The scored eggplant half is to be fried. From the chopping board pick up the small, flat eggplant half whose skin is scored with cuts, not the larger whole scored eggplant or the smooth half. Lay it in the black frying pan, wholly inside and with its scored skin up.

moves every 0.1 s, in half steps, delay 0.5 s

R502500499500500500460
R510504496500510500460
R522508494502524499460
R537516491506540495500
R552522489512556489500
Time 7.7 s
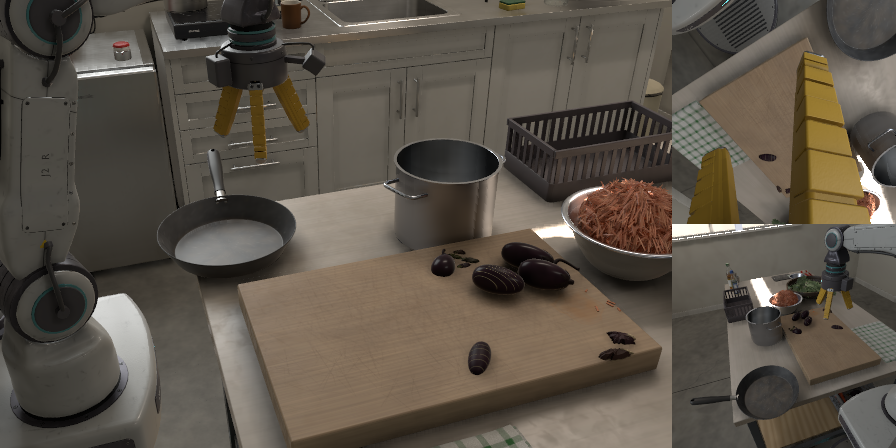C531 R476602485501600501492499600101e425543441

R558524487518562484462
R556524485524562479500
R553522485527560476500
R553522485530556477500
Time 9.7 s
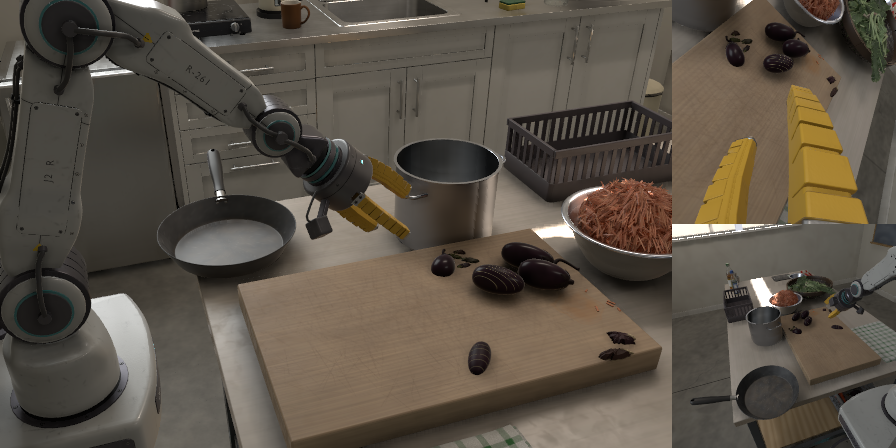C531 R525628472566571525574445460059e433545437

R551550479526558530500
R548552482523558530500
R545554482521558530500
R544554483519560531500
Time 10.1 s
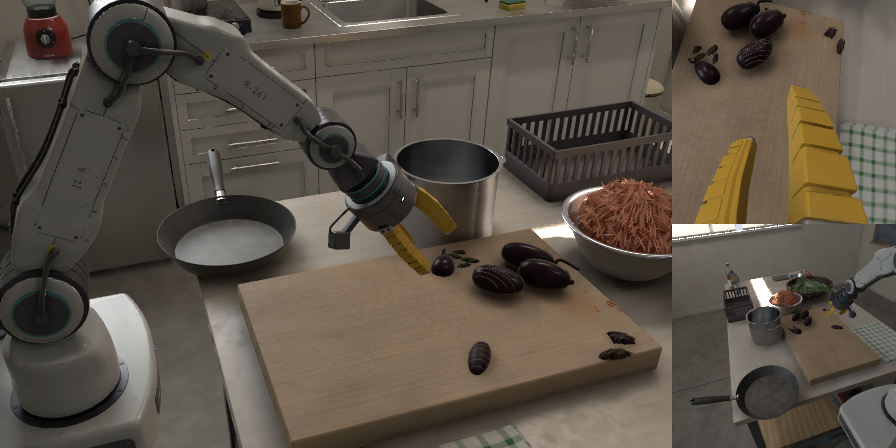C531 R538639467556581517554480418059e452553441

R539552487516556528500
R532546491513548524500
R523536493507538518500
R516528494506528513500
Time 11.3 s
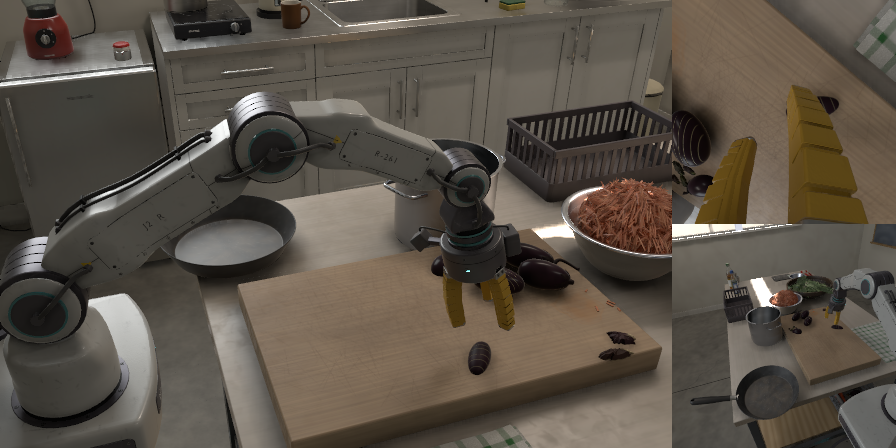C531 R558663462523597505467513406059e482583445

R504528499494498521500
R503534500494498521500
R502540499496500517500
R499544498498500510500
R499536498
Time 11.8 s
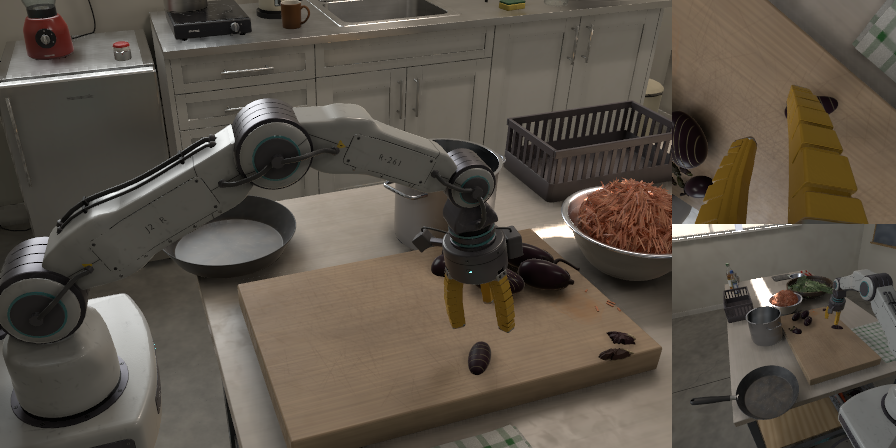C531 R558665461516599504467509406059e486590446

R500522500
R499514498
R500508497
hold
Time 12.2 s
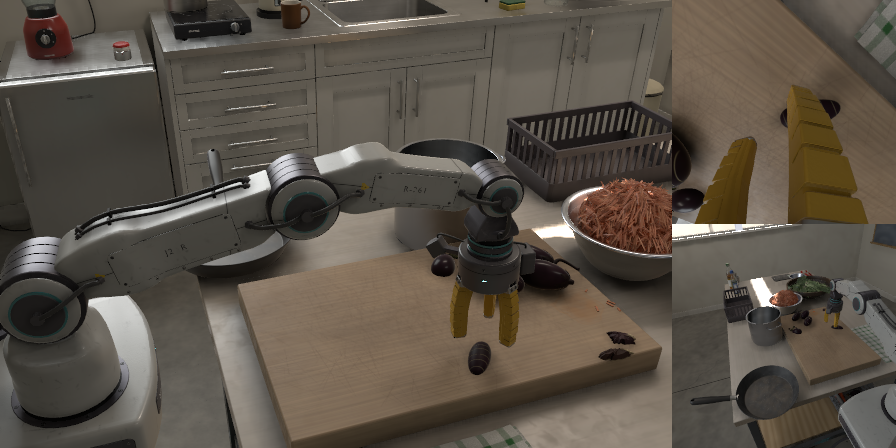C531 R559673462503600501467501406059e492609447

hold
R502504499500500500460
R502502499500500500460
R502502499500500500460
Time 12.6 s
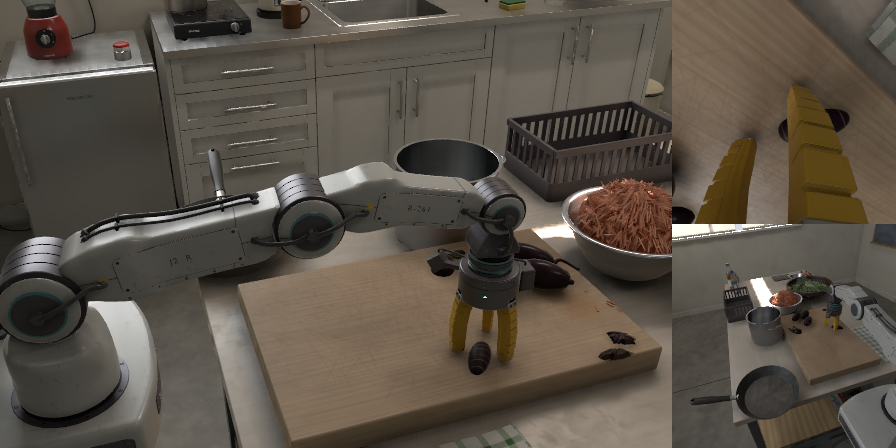C531 R558678462502600500467501406059e492611447

hold
hold
R502504499502500499460
R502504499502500499466
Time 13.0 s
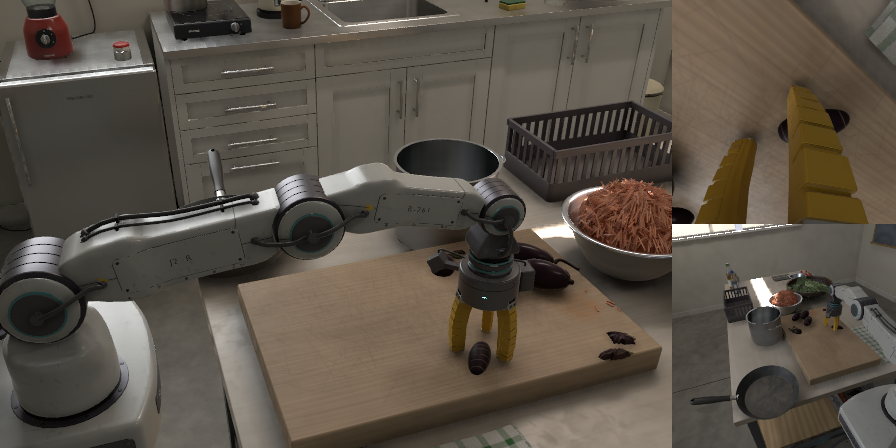C531 R558678461502600500467501406059e493612447

hold
hold
hold
hold
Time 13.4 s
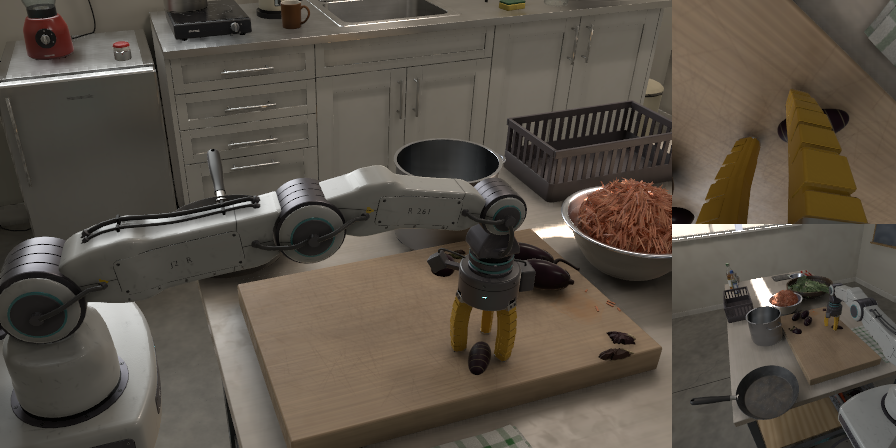C531 R558678461501600500467501406045e493612447

R502504499500500500500
hold
hold
R500504500
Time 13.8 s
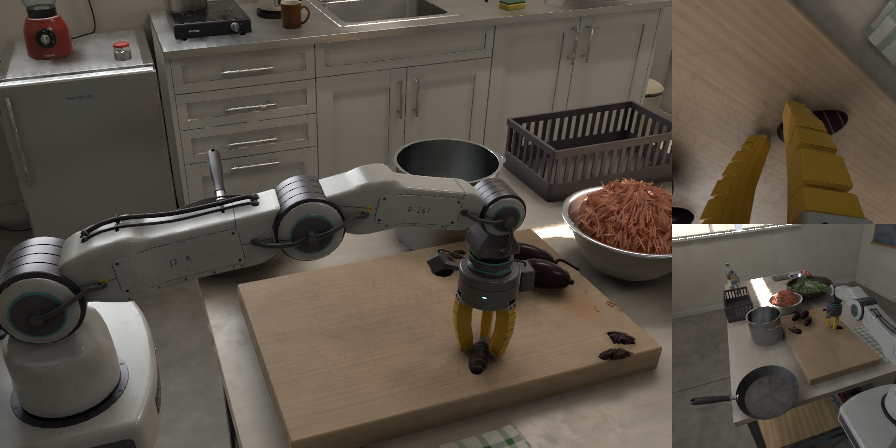C531 R558678461502600500467501406027e493612447

hold
hold
hold
hold
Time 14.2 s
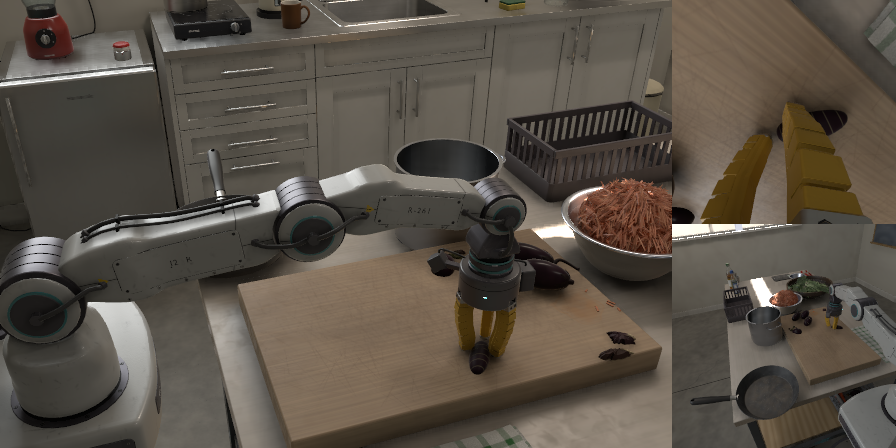C531 R558678461502600500467501406026e493612447

hold
hold
hold
hold
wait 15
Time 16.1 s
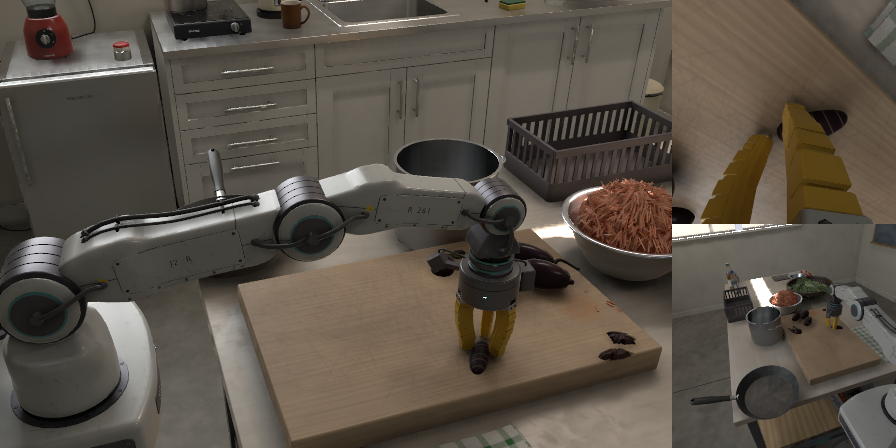C531 R558678461502600500467501406026e493612447

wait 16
R500492500
R500480500500500497500
R500464500
R499454498500500497500
R499458498500500497500
R499470498
R500484497
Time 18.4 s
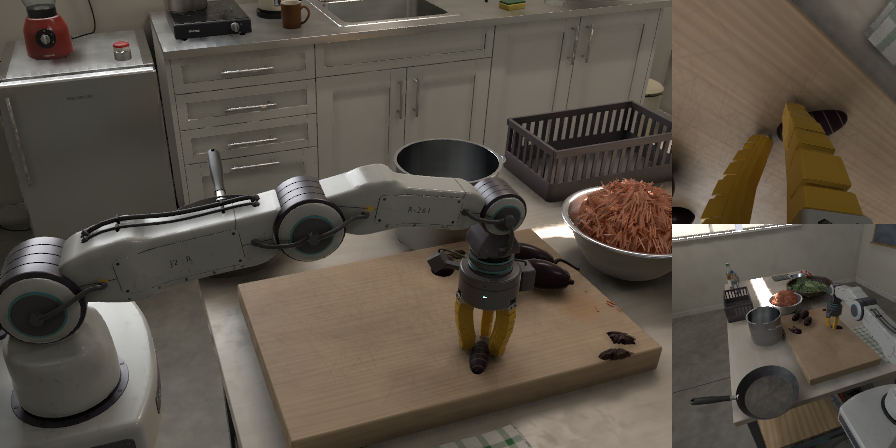C531 R558677461501600500467501406025e493612447

hold
R499500498
hold
hold
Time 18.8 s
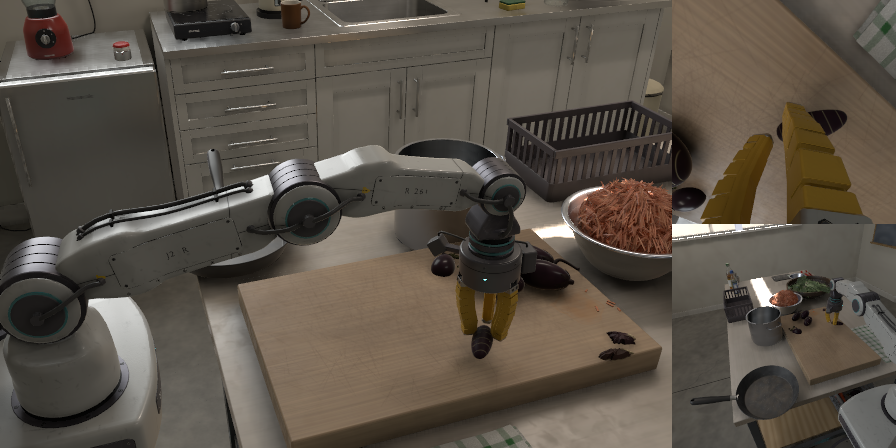C531 R559668462504600501467502406025e491604447

hold
hold
hold
hold
hold
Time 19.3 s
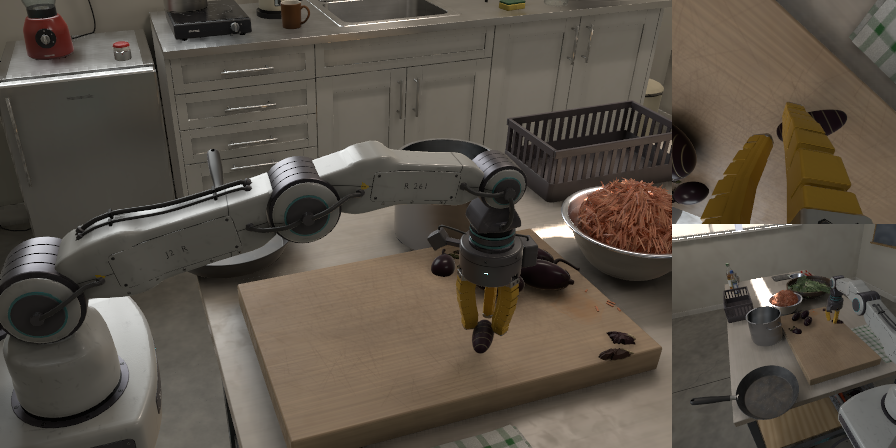C531 R559667461504600501467502406025e491605447

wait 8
R491488508500502494500
R480476517502502490500
R472468522504502486500
R464468529505504485500
R456466538507504483500
R449468542508502482500
R436470551511502480500
R425470560514502477500
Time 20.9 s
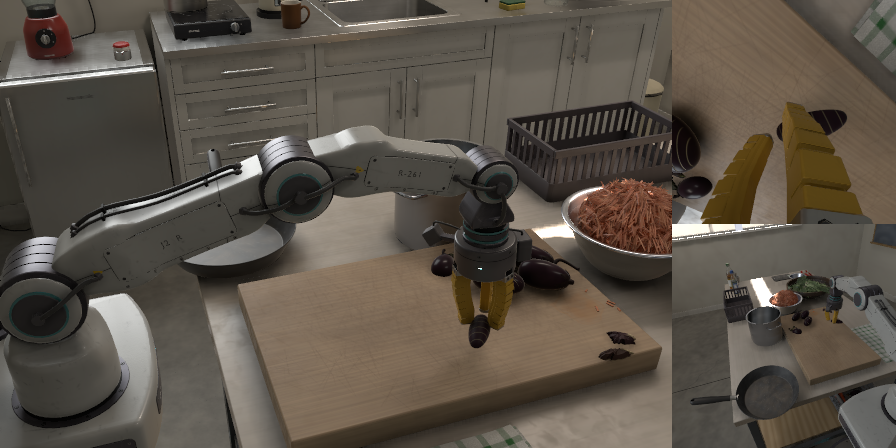C531 R556664464509600502466505406025e485590447

R422474565517500477500
R420480567518500479500
R420486570520498480500
R420488570521496482500
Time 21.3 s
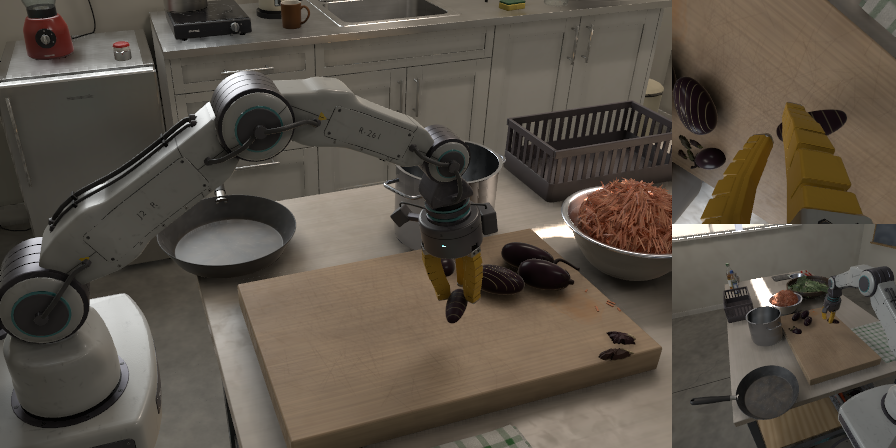C531 R546657473523597507465515408025e471570450

R419492571524494482500
R419496571525494483500
R419498571527492485500
R417500572526492488500
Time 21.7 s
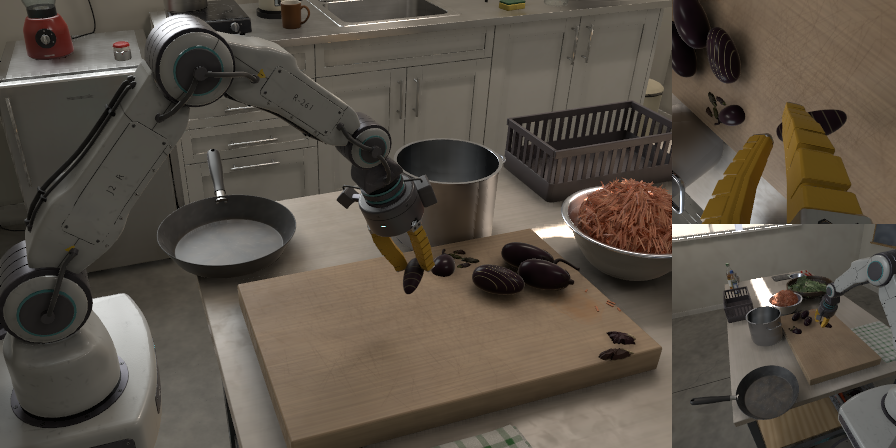C531 R532652485538591517468531410025e459559451

R417504572523490496500
R419508571518490503500
R419512571512488508500
R417516569508488512500
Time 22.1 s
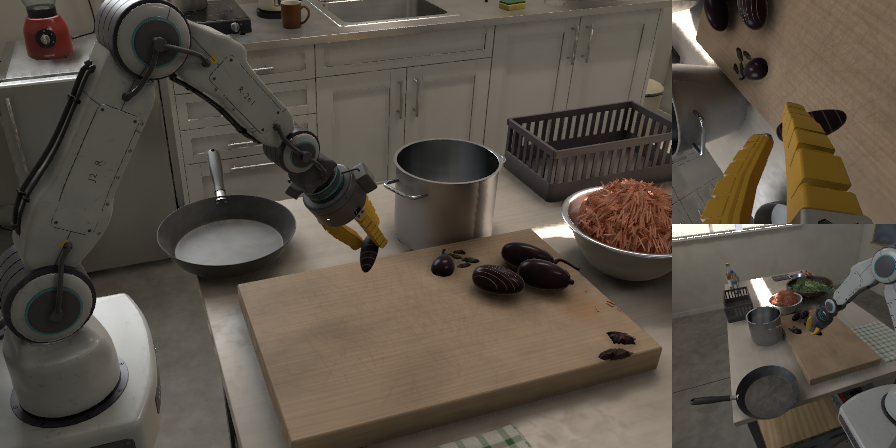C531 R512650501551578536478552417025e445552454

R417520569500490518500
R417524569494490524500
R419528568488492526500
R419532565484492524500
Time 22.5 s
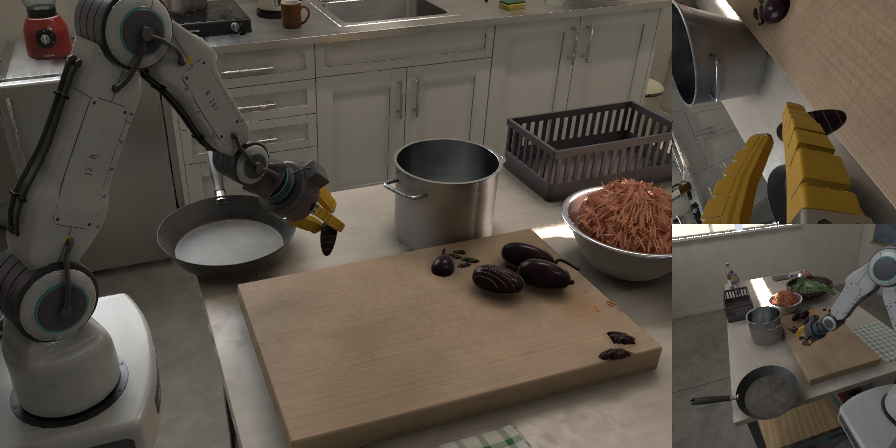C531 R495652516549570551485565425025e439553460

R419536565483492523500
R423540564483494520500
R428546563483498520500
R435552559482500519500
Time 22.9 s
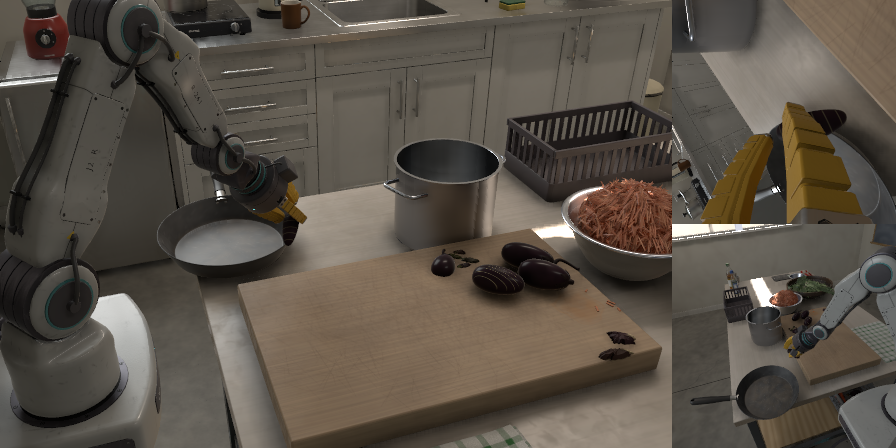C531 R477656531535577553481561423025e435555468

R447552552483500514500
R457550542485498510500
R471546533487496506500
R483540526490496504500
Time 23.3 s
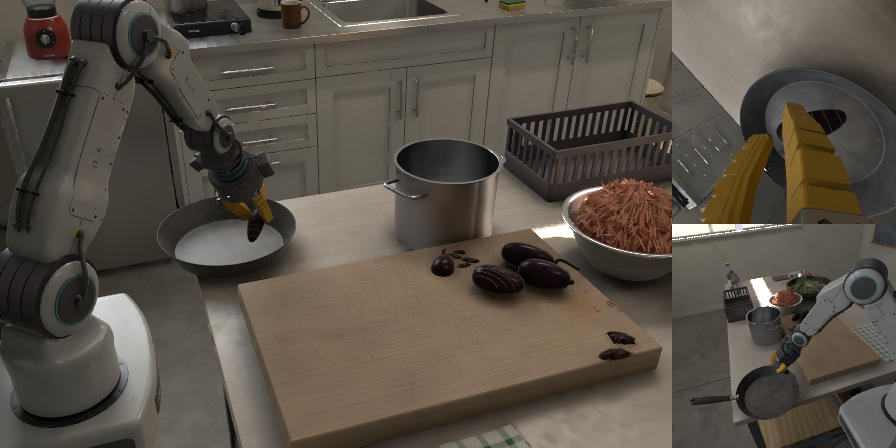C531 R463664543521587545476549416025e433560477

R493534519494498502500
R499530514496498501500
R501524510
R502518506
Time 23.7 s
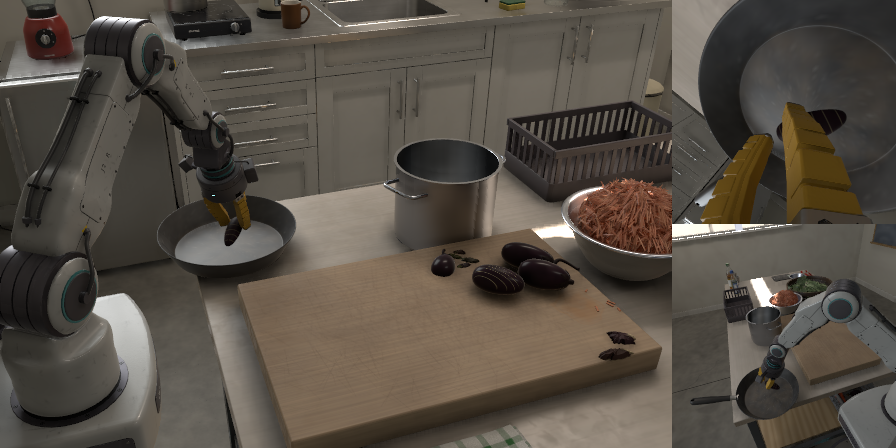C531 R450676556510595531472533410025e430573493

R503512503
R503506500
hold
hold
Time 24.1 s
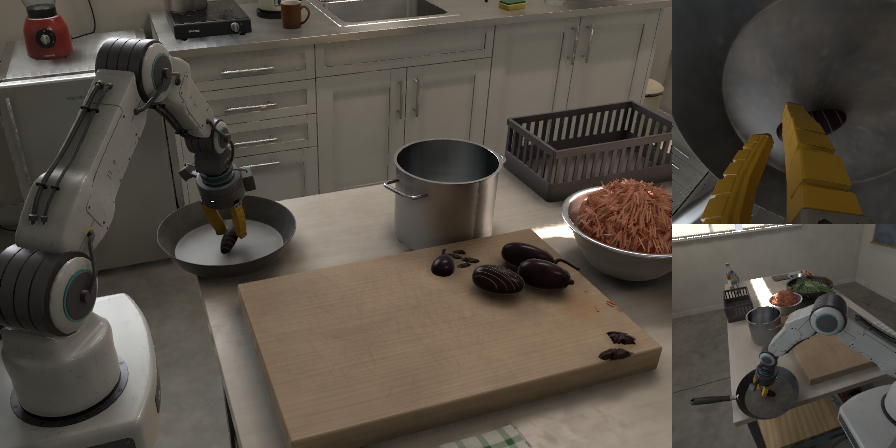C531 R448683560508596527473528408025e430579497

hold
hold
R503500495
hold
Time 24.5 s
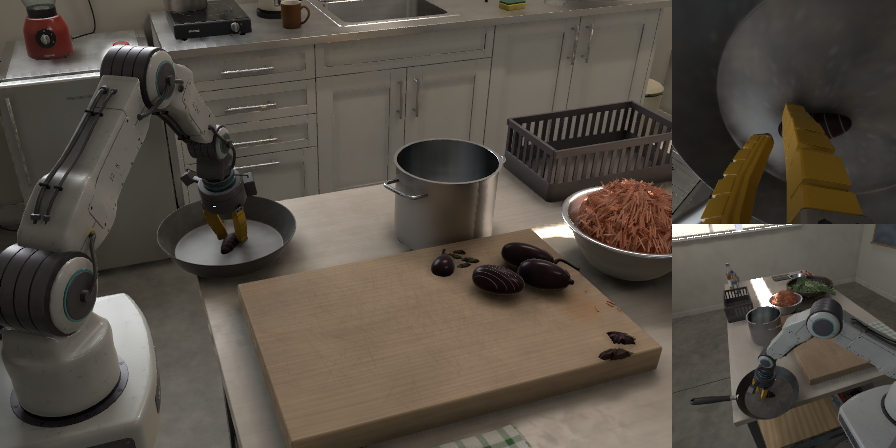C531 R448686561508596526474528408024e431582499

hold
hold
hold
hold
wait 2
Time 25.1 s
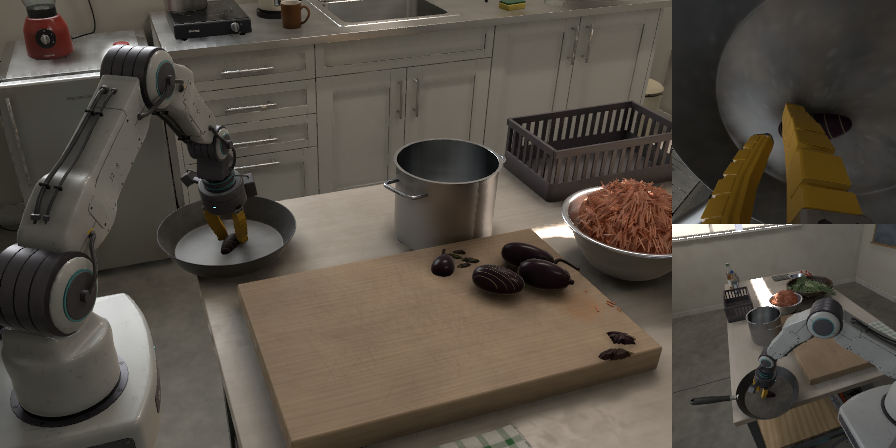C531 R449686561508596526474528408024e431581498

hold
hold
R502498499500500500529
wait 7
R503492497
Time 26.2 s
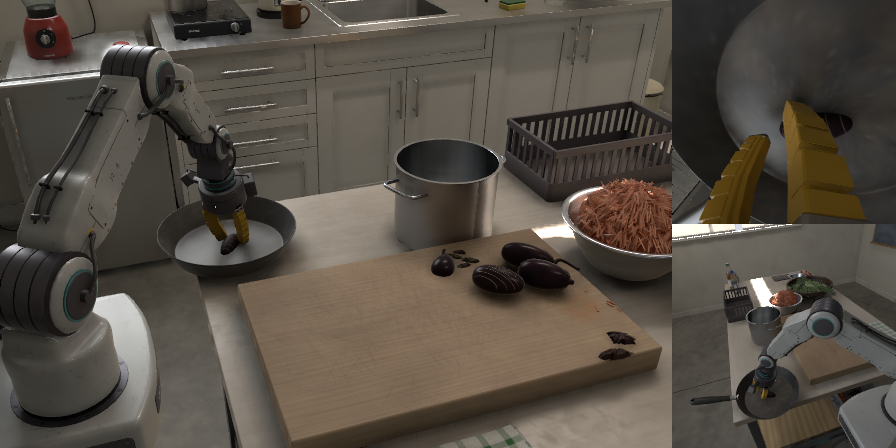C531 R449686561508596526474528408040e431581498

R502472496503500500500
R499446490509500498500
R496422480516500497500
R493410471523500493500
R492414467529500491500
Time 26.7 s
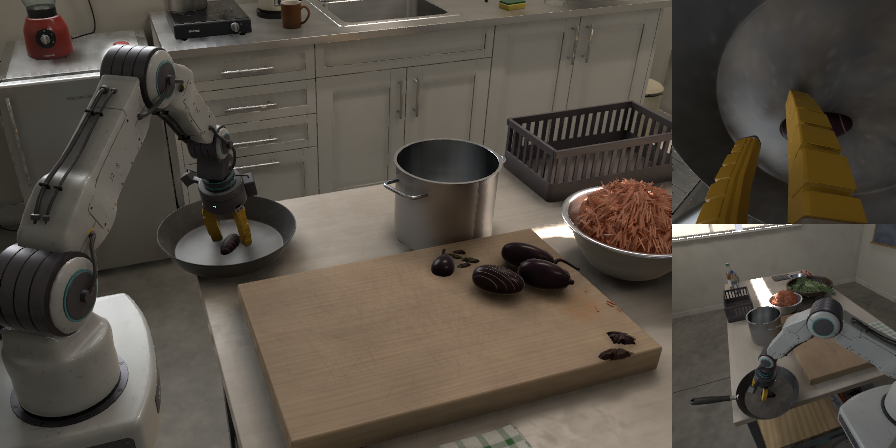C531 R449686561508596526474527408051e431581498

R491424463532500491500
R491432463532500491500
R491438463532500491500
R493444461532500491500
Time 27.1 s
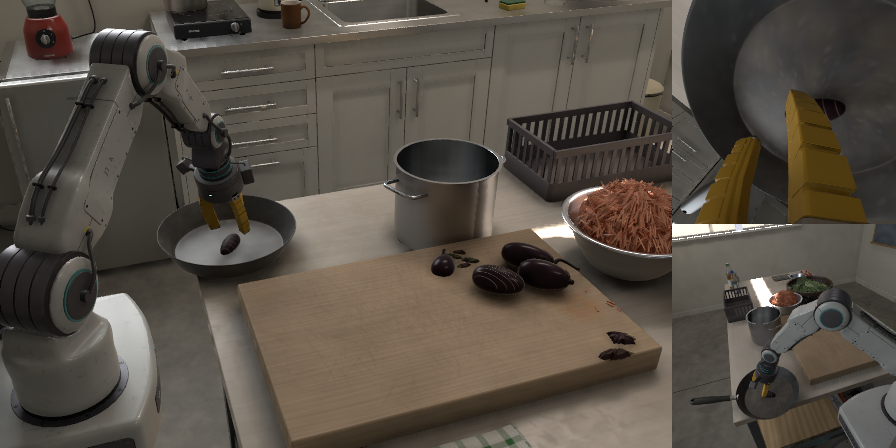C531 R448673558510593535474536411051e428568488

R493450464532500491500
R495460470526500493500
R497474479517500496500
R499488490509500498500
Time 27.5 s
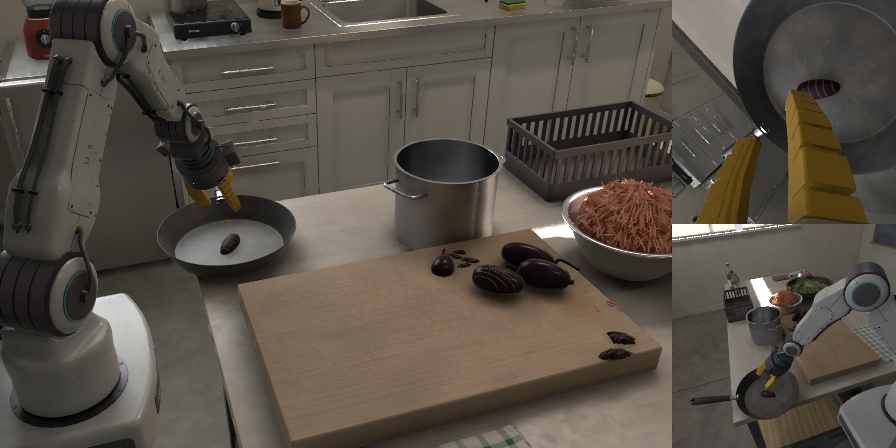C531 R446658551516583554477556420051e425557476

hold
hold
hold
hold
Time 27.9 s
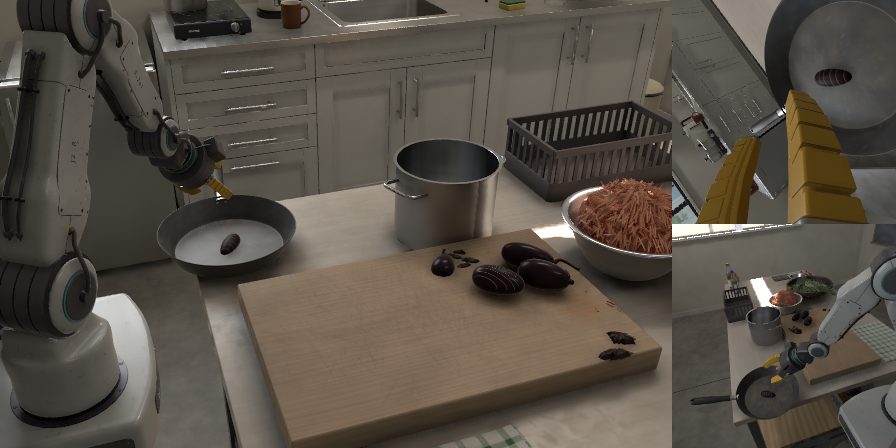C531 R444646543521566572482575436051e421550464

hold
hold
hold
hold
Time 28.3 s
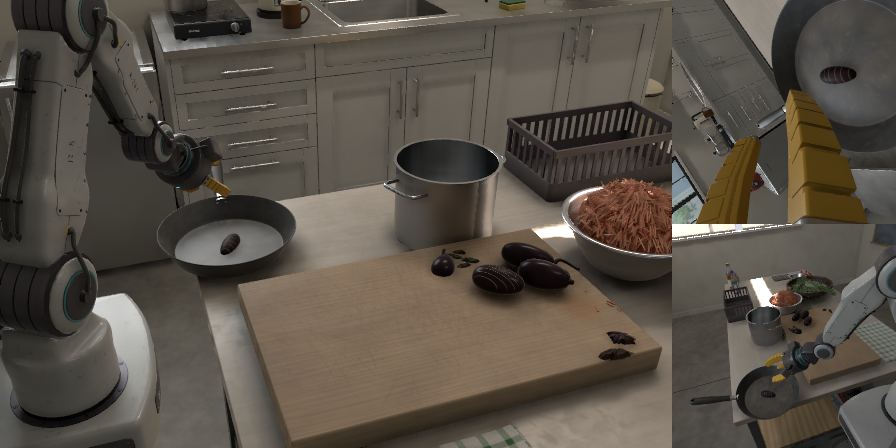C531 R443646543521564574482577438051e421550464

hold
hold
hold
hold
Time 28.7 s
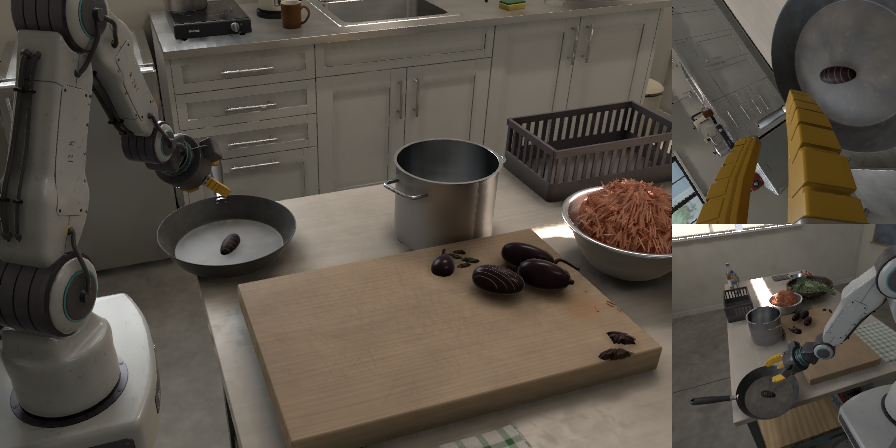C531 R443646543521564574482577438051e421550464

hold
